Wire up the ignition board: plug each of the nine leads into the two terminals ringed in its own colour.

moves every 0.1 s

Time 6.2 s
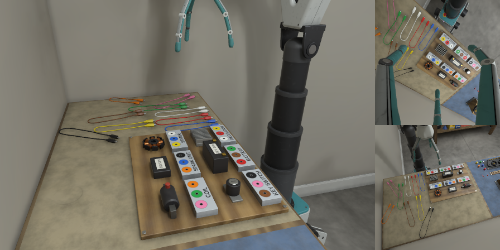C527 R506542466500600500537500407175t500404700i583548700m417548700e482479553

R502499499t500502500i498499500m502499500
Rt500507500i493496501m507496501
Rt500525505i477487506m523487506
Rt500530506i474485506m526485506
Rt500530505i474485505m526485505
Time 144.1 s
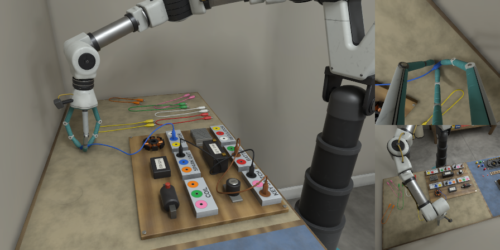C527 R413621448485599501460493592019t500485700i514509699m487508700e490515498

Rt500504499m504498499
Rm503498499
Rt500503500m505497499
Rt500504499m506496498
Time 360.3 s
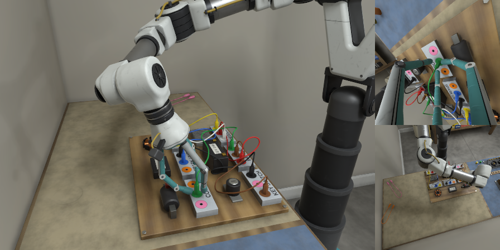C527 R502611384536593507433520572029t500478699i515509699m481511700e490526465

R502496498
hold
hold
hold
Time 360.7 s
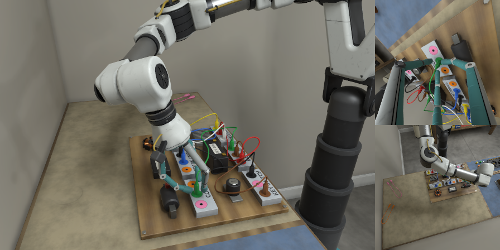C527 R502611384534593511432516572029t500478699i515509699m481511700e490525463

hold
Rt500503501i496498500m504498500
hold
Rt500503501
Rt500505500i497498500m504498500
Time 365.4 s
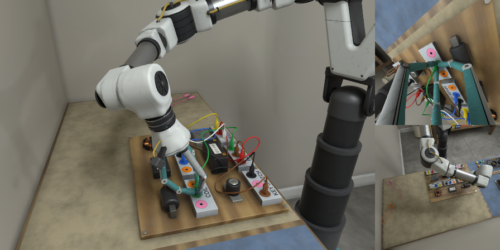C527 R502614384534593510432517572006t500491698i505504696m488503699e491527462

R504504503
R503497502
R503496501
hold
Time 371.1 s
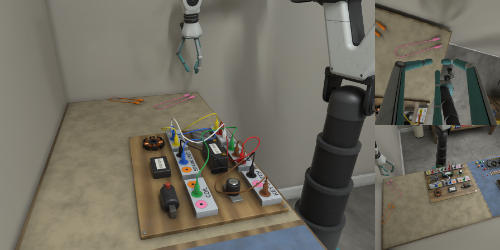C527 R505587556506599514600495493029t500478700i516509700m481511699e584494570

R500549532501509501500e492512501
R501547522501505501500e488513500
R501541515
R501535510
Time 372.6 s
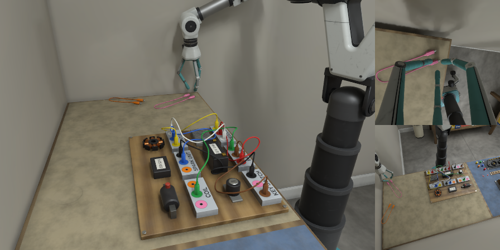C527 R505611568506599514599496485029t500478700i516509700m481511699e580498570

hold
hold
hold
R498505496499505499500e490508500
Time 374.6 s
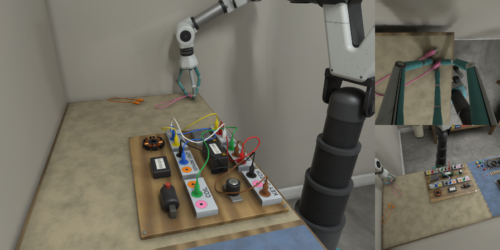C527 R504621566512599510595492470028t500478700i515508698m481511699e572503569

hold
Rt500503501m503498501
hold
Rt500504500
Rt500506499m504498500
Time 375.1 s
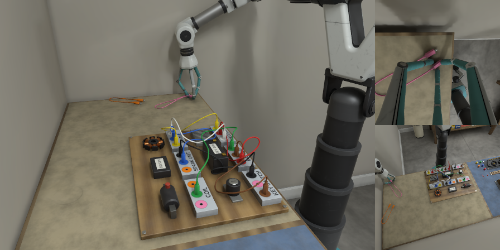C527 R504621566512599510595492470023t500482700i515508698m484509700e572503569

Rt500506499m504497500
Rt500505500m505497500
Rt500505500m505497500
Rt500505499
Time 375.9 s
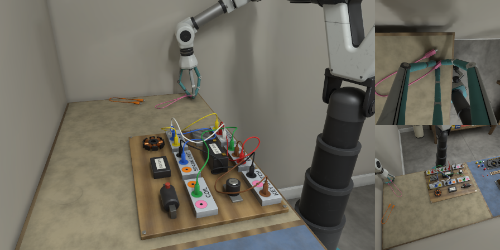C527 R504621566512599510595492470014t500489699i515510698m489507700e572503569

hold
hold
R501495499
R501488499
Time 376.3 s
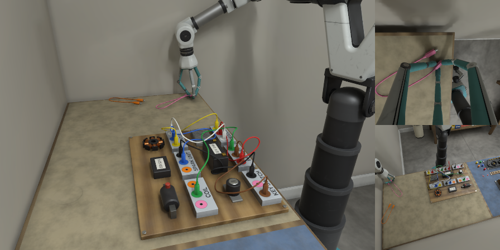C527 R504621566512599510595492470014t500491699i515510698m489508700e572503569

R500482498t500498501
R498479496t500495502m503494498
R498483496t500495502m503492498
Rt500497501m504493498
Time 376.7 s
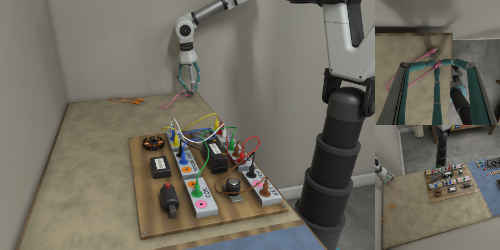C527 R503615565512599510595492470015t500486701i515508698m490503699e574501569

Rt500501500
Rt500504499m503500499
hold
hold
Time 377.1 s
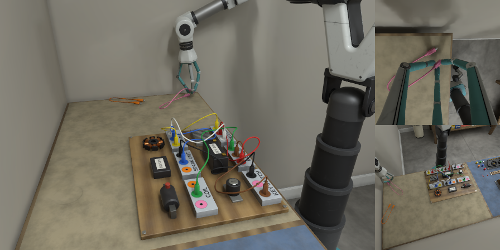C527 R503615565512599510595492470013t500487700i515508698m492504699e574501569

Rt500504498i497499501m498503501
Rt500504498m497505501
Rt500505498m496505502
Ri497499501m498502501
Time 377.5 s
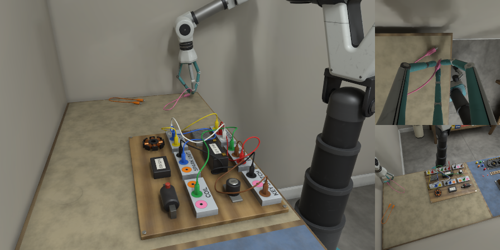C527 R503615565512599510595492470013t500491699i513508700m488509701e574501569

Rt500501500i497498501m501498500
Rt500499501m502497499
Rt500497502i496496500m503496499
Rt500496502i495495498m504495498
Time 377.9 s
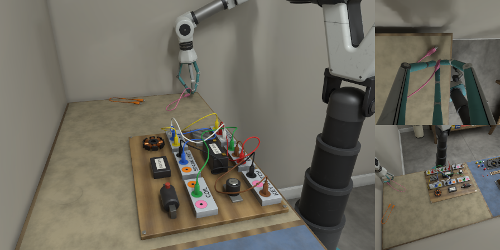C527 R503615565512599510595492470012t500489700i511506701m489506700e574501569

Rt500497501i494494498m505495498
Ri495496498
Rt500501498i496499498m505499498
hold
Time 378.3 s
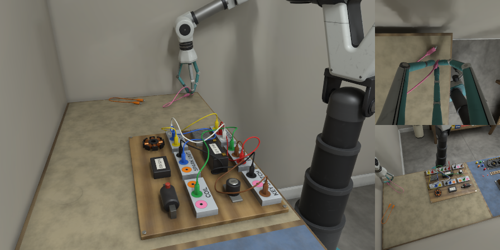C527 R503615565512599510595492470010t500486700i510504700m491503699e574501569

hold
hold
R499494497t500503499i495499499
R498489496t500509497i489495496m510495496
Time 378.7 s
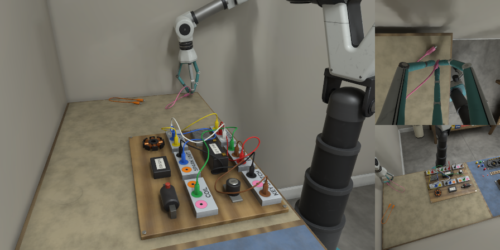C527 R503614565512599510595492470010t500487699i510504699m491504699e574501569

R496484494t500513495i483491493m516492493e500502500
R496483494i482491492m517491492
R497486495m517491493
R498492497
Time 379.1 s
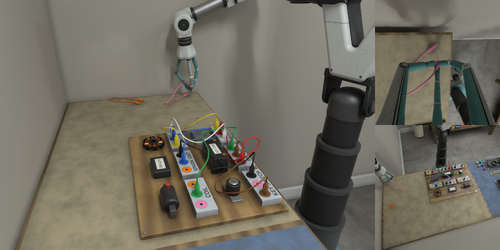C527 R501609564511599510595492470007t500489698i508504699m492504698e574501569

hold
hold
hold
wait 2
R500497498
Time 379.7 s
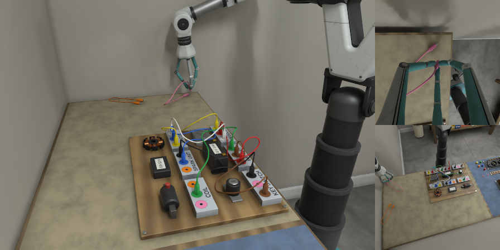C527 R501609564512599510595492470007t500489698i508504699m492504698e574500569

R498488497
R494477496
R489462494
R484451492e493494499
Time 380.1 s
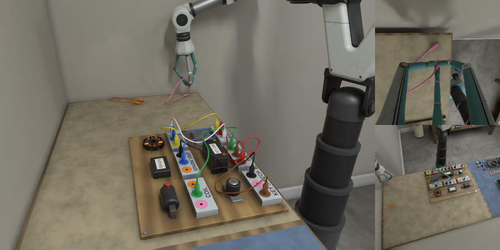C527 R499603563511599510595492470007t500489698i508504699m492504698e574499569

R478443488499499500500e490495499
R472439485e482499498
R466439482499498501500
R460443479499498501500
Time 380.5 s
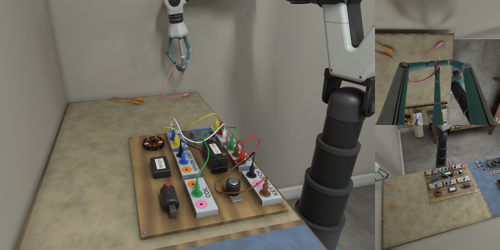C527 R491585559511599509595493471007t500489698i508504699m492504698e570498569

R455449477498497501500
R451454474498497501500
R447460472498497501500e447504486
R446464469498497501500
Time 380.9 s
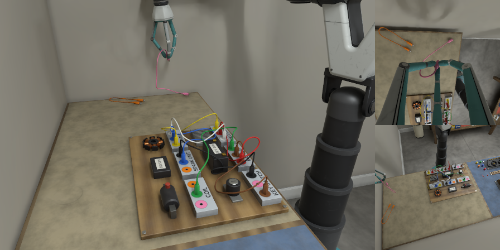C527 R475569551509599507596493474007t500489698i508504699m492504698e556497566

R447464467498497502500
R450462465498496502500t500510497i482491492m517490493
R456458462498496502500
R461454460498496502500
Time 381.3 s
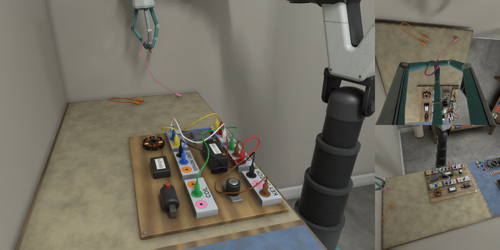C527 R457557541508600505597494478007t500489698i508504699m492504699e538497559

R467450459497496502500
R473450461497496502500
R483459469
R491470478499498501500
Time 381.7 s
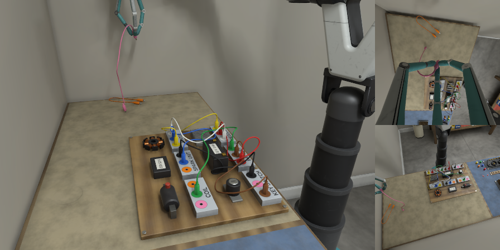C527 R448544529506600502598495482007t500488698i508504699m492504699e525497551

R496480485
R498484489499499501500
R498486489
R498486489
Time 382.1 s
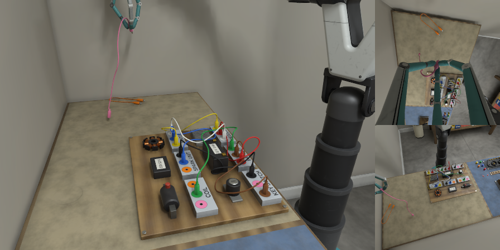C527 R445536523505600501599495484007t500488698i508504699m492504699e521496548

R498485489499499500500
R498485489
R498479482499498501500e493485491
R496469470498497501500
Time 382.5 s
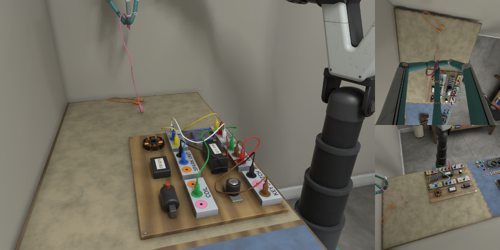C527 R444532519505600500599495485007t500488698i508504699m492504699e519493546

R495461456497496502500e486467482
R495460445497496502500
R497463438497496502500
R499468434496496502500
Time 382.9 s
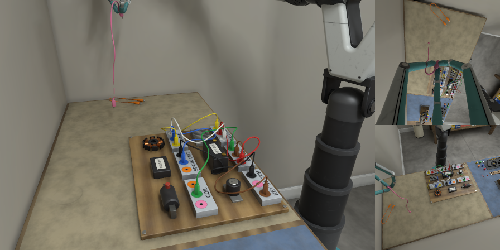C527 R441520503503600497599497490007t500488698i508504699m492504699e514484539

R501477431496495502500
R503484430496495501500
R505489429496495501500t500510497m518492492
R506493429496495501500
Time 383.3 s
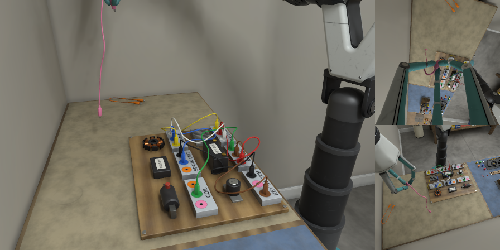C527 R441514481502600494600498495007t500488699i508504699m492504699e508478531

R507496428495495501500
R507499428495496501500e485491473
R507501428495496501500
R507502429496496501500
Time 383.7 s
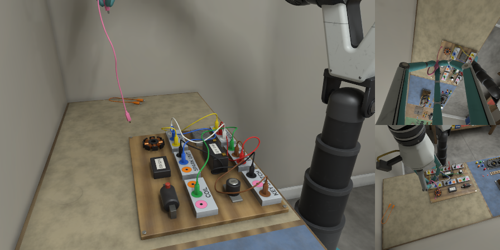C527 R442514457501599489600499500007t500488699i508504699m492504698e502474521

R507504429496495501500
R506507429496495501500
R504510430496495502500
R503515431496496501500
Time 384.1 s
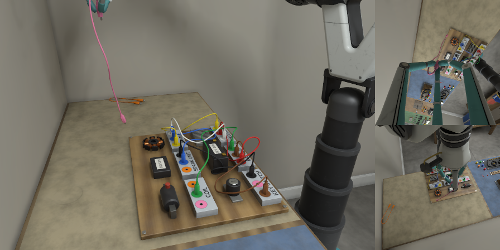C527 R443516433501599485600500506007t500488699i508504699m492504698e497472509

R501522433496496501500
R500530436495496501500e486508465
R499538441495496501500
R500545448496496501500i481490491m518490492
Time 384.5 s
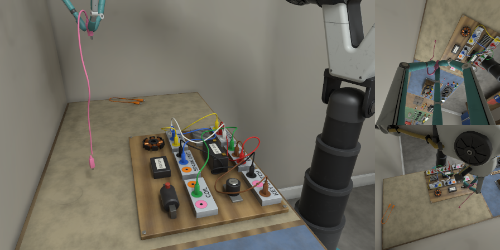C527 R443524414501598482599501510007t500488699i508504699m492504698e492474496

R508549455496496501500i482490491m517491492
R520549460496496501500i482491492
R536544465496497501500
R550535469497497501500m517491493
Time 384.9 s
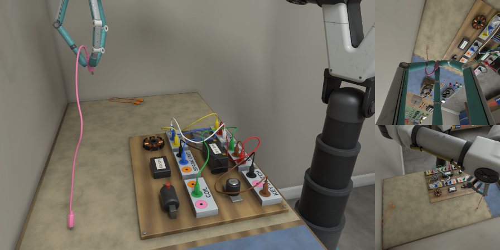C527 R447541397501597478599502515007t500488699i508503699m492503698e489480491

R560528473497497501500
R564524475497497500500e500506505
R564526477497497500500
R562531479497497500500
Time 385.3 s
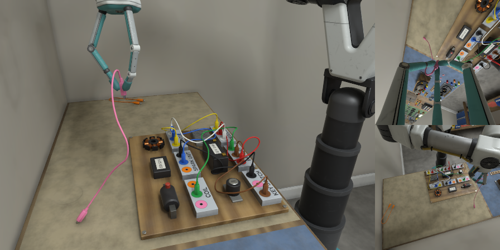C527 R467551388501597475598504518007t500488699i508503699m492503698e489483492

R557539481498497500500
R551546483498497500500
R544554485
R539558487
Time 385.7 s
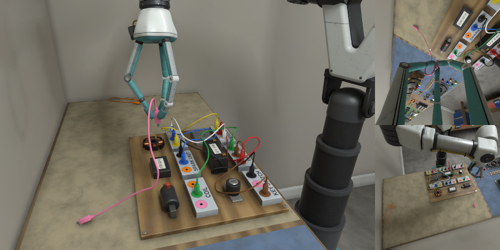C527 R484565382501596473598505521007t500488699i508503699m492503698e488487490

R535561488e495523488
R533561489e496522483
R533558489
R532553489
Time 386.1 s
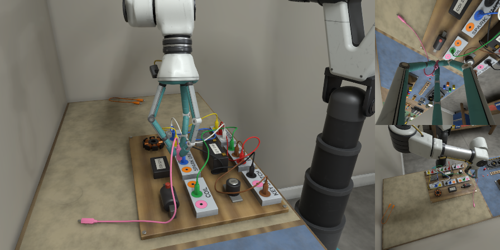C527 R494586378502596472598504521007t500488699i508503699m492503698e486494484

R530543490
R528535491499500500500
R524528492
R520520493
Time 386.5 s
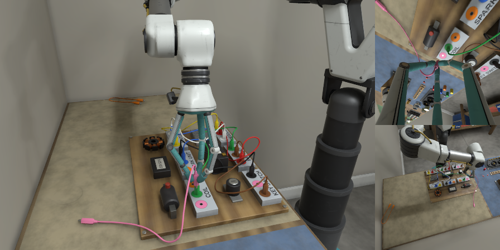C527 R503599375502596472598504521007t500488699i508503699m492503698e486500478

R514514495
hold
hold
hold
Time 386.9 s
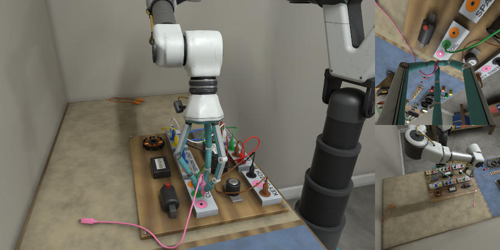C527 R506603374502596472598504521007t500488699i508503699m492503698e486502475

R502499500
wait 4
R502499501
hold
hold
